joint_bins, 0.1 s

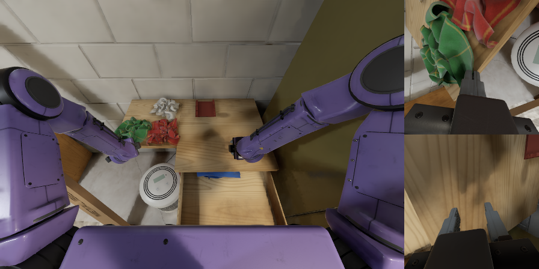R joints 137 8 18 130 27 34 -137, 466 -160 940, 53 4 -85, 85 6 53, 46. L joints 124 16 -5 117 1 43 -109, 512 374 884, 61 25 -75, -69 -29 -66, 2. Torso joints 822. Base. Head 0 54. Camera 124 0 1528, 58 0 -81, 0 -100 0

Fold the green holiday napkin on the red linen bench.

128 128 128 128 129 127 128 125 142 131 123 132 126 115 127 0 128 128 128 128 128 128
